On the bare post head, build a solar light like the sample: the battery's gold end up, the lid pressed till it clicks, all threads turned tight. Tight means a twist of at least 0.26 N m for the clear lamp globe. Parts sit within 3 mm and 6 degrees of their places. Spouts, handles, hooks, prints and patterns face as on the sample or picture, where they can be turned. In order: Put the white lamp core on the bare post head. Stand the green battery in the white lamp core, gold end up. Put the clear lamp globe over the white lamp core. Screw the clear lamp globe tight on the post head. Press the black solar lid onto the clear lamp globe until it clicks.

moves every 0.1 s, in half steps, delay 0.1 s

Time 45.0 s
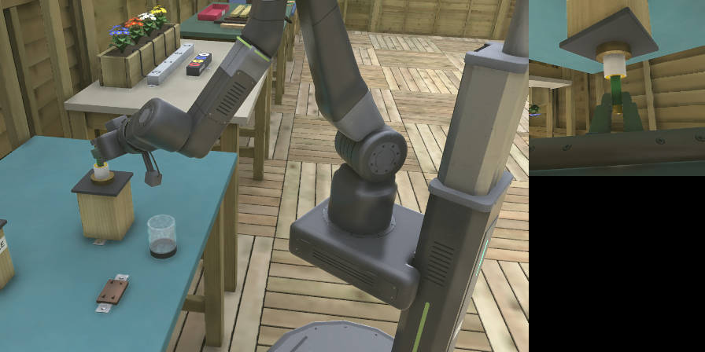C528 R421607470431550552440500420012e514506460

hold
R502496502
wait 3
R502498500
R502500500
R502504500
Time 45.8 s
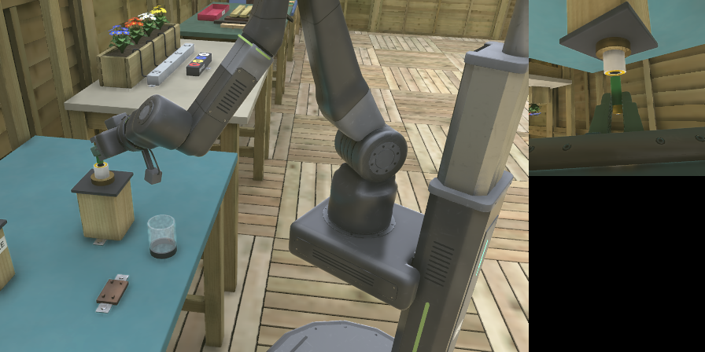C528 R421605470431550552440500420012e515506460

R502508502
R502508502
R502508502
R502508502
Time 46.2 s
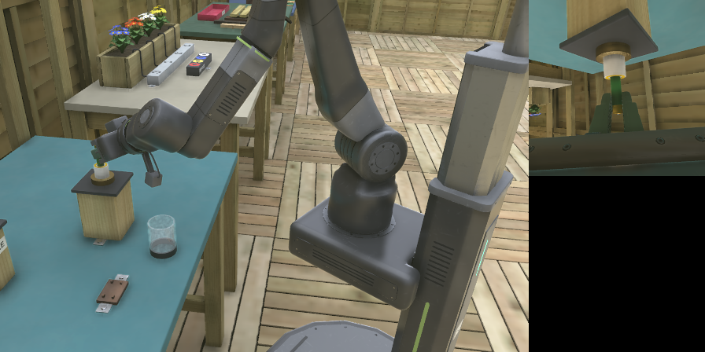C528 R421607470431550552440500420012e514507460

R502508502
R502508500
R502510500
R502510502
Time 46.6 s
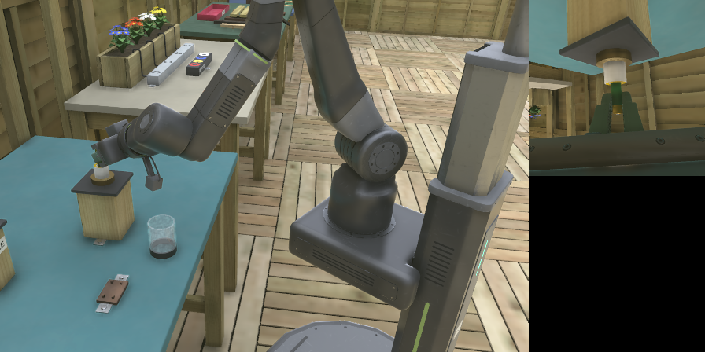C528 R421609470431550552440500420012e513507460

R502508502
R502508502
R502506500
hold
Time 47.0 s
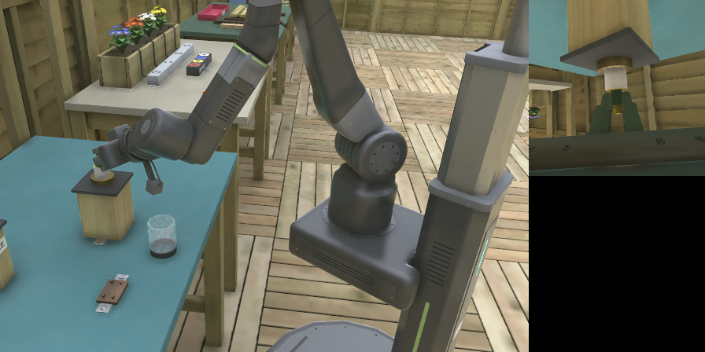C528 R421611470431550552440500420012e511508459

hold
hold
R500498502500500500521
hold
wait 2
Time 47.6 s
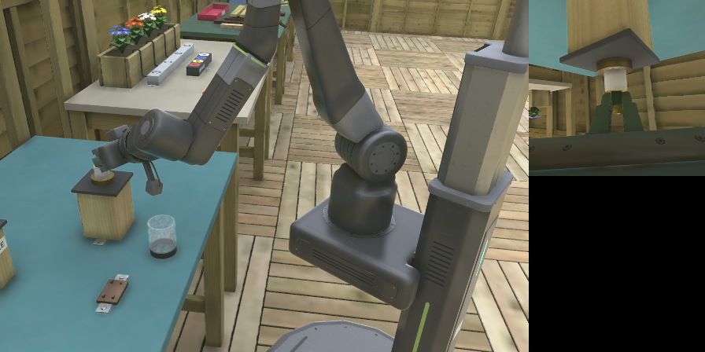C528 R421611470431550552440500420012e511509459

hold
hold
R504496500
R508488497
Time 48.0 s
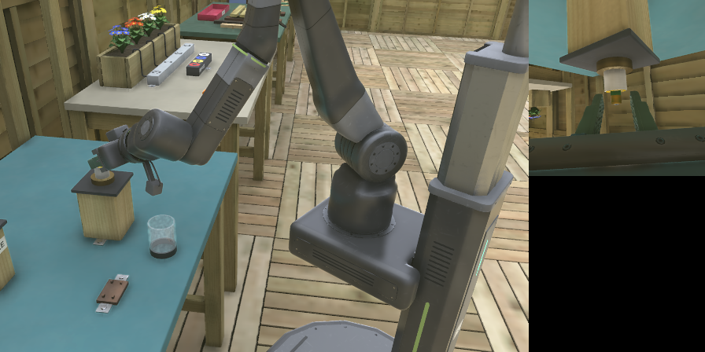C528 R421611470431550552440500420033e511509459

R513476493498500498500
R523466487495498492500
R532476480492494483540
R542500477487490473540
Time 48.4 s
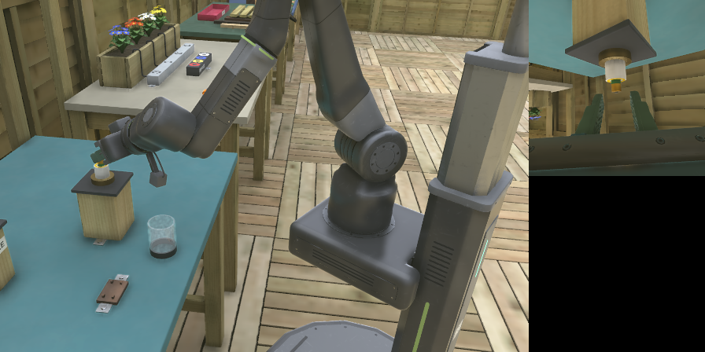C528 R423607469432553551440501420033e516506460

R544520477484490468540
R546528477482488466540
R546530477482488466540
R546532479482490466537
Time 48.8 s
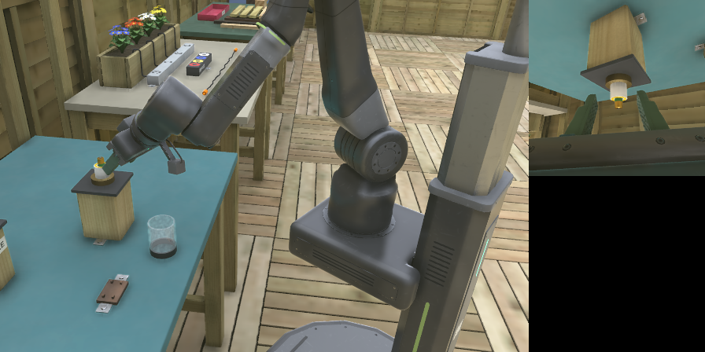C528 R432610464442572539447504415050e525502460

R544534479482490466500
R544534479482488466500
R546534481482488466500
R546536481482488466500
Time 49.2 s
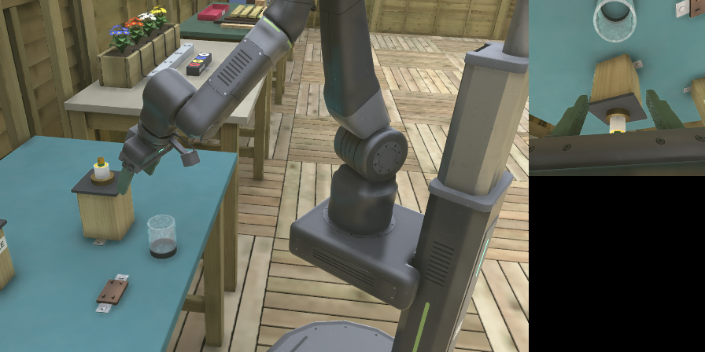C528 R443618458462589523457505410082e527501460

R544536481482490464500
R542538481482490464500
R538536484484488468500
R535534486485490471500
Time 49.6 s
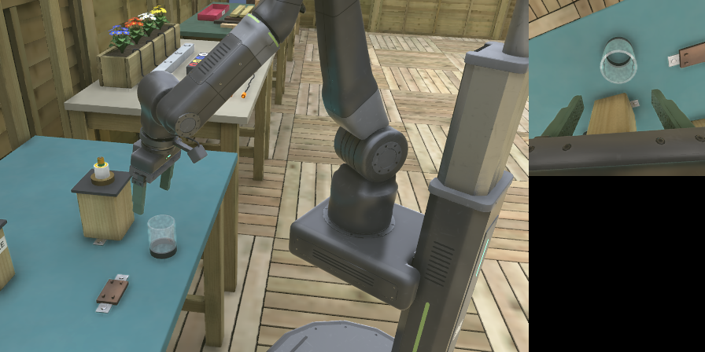C528 R451626454484598509466503406087e525502460

R525526489487492477500
R515518494492494483500
R508508497495498490500
hold
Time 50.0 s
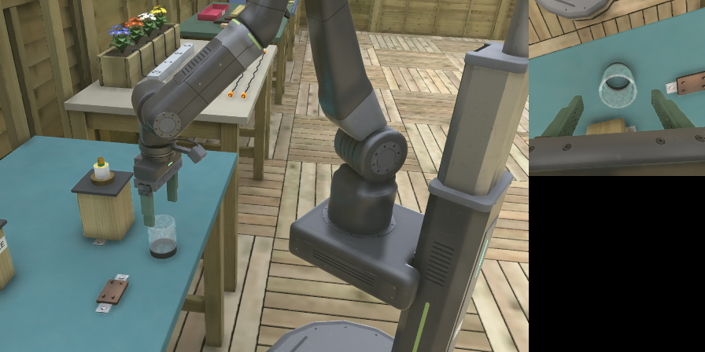C528 R456631452499600501471500404087e519504459

R502500502
hold
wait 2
R498516500
R496536500
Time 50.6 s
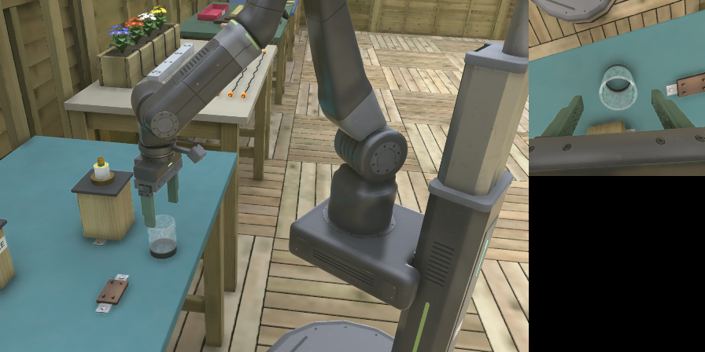C528 R456632452500600500471500404087e518505459

R496554500
R500560502500500498500
R502548502
R502528502
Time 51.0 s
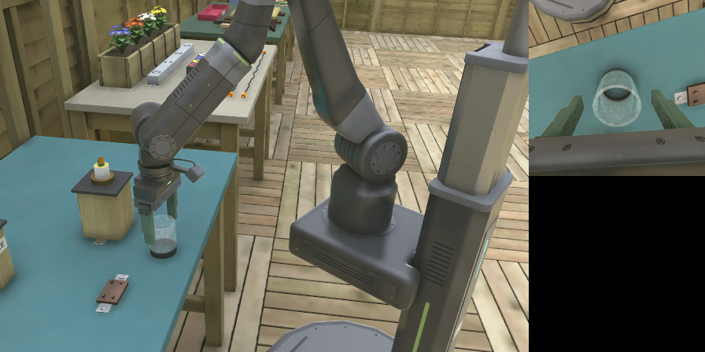C528 R455643452501600500471500404087e511509456

R502510502
hold
hold
R500500500500500502461
hold
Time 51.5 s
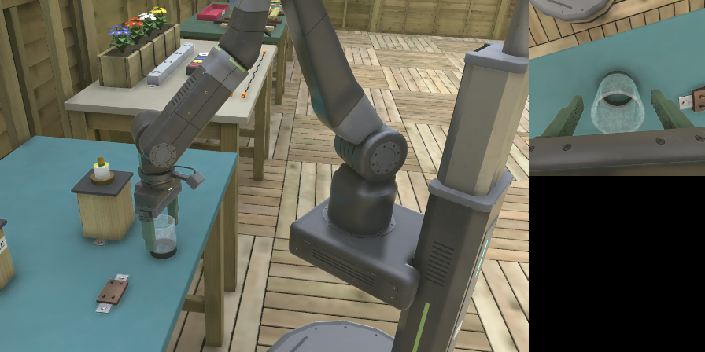C528 R455645452501600500471500404087e508511455

hold
R502498502
hold
hold
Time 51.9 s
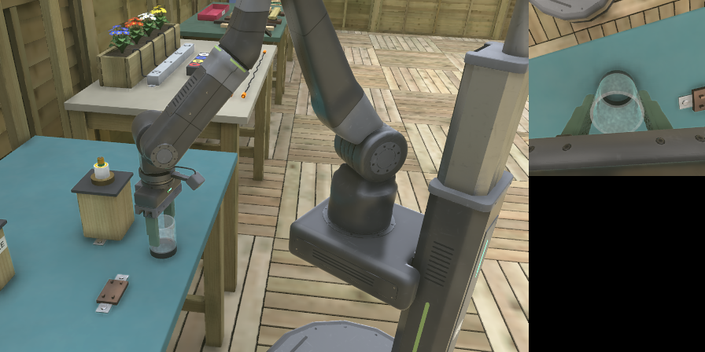C528 R455646452500600500471500404054e508511455

hold
R502498500500500500493
R502498500500500500504
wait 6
R500488502
R500474502500498500500
R496452502500486500500
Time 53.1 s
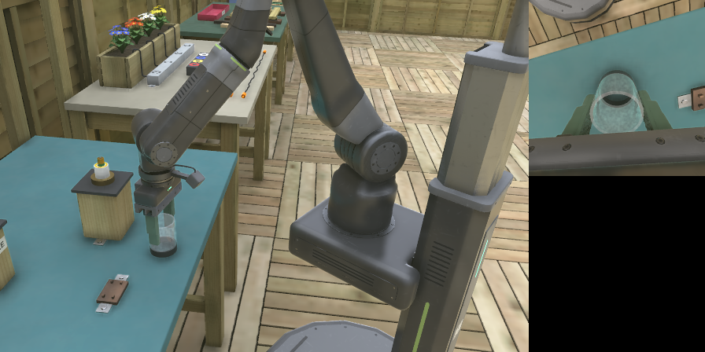C528 R455645452500600500471500404054e509511455

R490432505500472500500
R485422510500464500500
R479422514500462500500
R476424517500462498500
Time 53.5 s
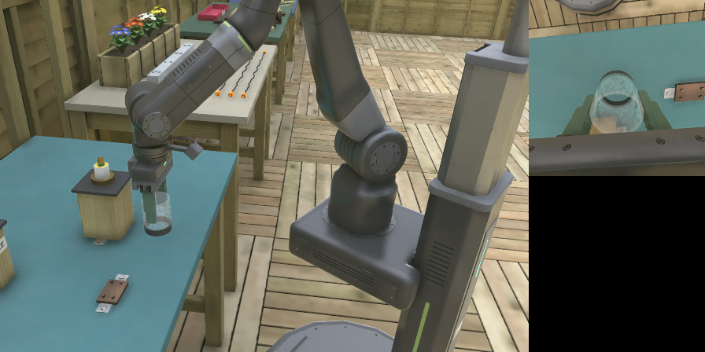C528 R452630453500600500491500400054e516506459

R472424517500460498500
R468426518500460500500
R466428520500460500500
R464432522500460500500
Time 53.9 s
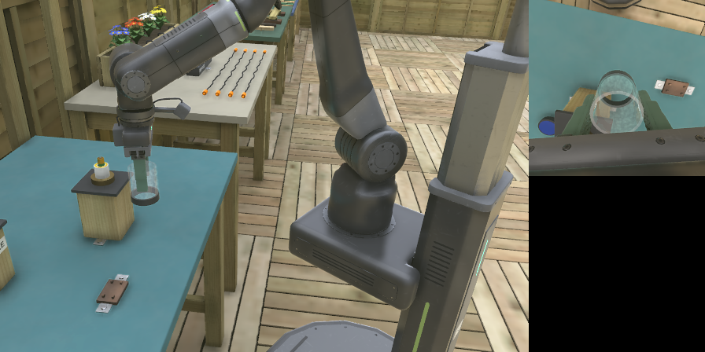C528 R446614457501600500520500402054e521503463

R460434524500460500500
R456436525500460500500
R451442528500462500500
R443454532500462500500
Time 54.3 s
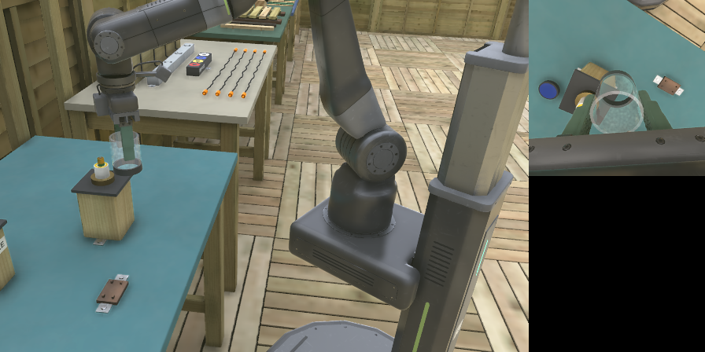C528 R437600462501600500548500412054e521503466

R440470537500460500500
R439498535500460502500
R447526532500462502500
R468554520500476500500
